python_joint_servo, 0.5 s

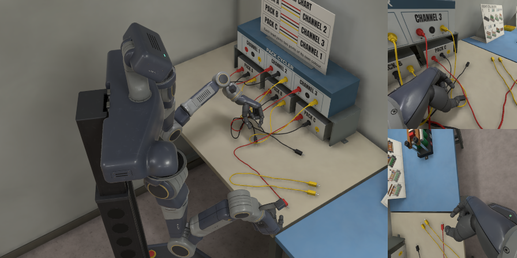R joints 28 10 -7 129 27 -110 100, 423 -211 1030, 52 73 -44, 18 -59 -78, 13, tips 15 27 124, 15 67 125, 6 43 74, -10 41 66, -22 39 60. L joints 76 20 -42 91 59 -84 -13, 451 318 920, 3 -59 -81, -100 -5 0, 13, tips 15 -27 124, 15 -67 125, 7 -44 74, -10 -40 66, -21 -39 60. Torso joints 644. Base. Camera 138 -1082 2266, 3 73 -69, 99 -10 -6
right.servo_j([0.493, 0.173, -0.117, 2.247, 0.465, -1.916, 1.752])
right.gripper.move(0.013)
right.move_thumb(0.015, 0.027, 0.124)
right.move_index(0.015, 0.067, 0.125)
right.move_middle(0.006, 0.043, 0.074)
right.move_ring(-0.010, 0.041, 0.066)
right.move_little(-0.022, 0.039, 0.060)
left.servo_j([1.328, 0.346, -0.725, 1.596, 1.028, -1.471, -0.222])
left.gripper.move(0.013)
left.move_thumb(0.015, -0.027, 0.124)
left.move_index(0.015, -0.067, 0.125)
left.move_middle(0.007, -0.044, 0.074)
left.move_ring(-0.010, -0.040, 0.066)
left.move_little(-0.021, -0.039, 0.060)
torso.move(0.644)
base.move(0.000, 0.000, 0.000)

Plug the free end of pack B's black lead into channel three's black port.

right.move_thumb(0.016, 0.027, 0.124)
right.move_index(0.015, 0.068, 0.125)
right.move_little(-0.021, 0.039, 0.060)
left.servo_j([1.332, 0.312, -0.726, 1.566, 1.006, -1.440, -0.273])
left.gripper.move(0.014)
left.move_little(-0.021, -0.038, 0.060)
